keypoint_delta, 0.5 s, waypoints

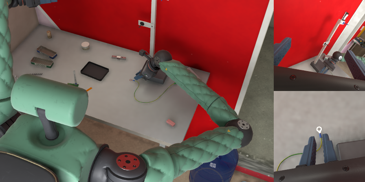R 2 1379 1309, -58 79 21, 35 0 94, 15. L -377 954 1412, 95 7 29, 30 -20 -93, 110. Camera 1423, 0 75 66, 100 0 0

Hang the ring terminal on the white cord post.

R482529506500500500499499500 L500500500500500500500500500
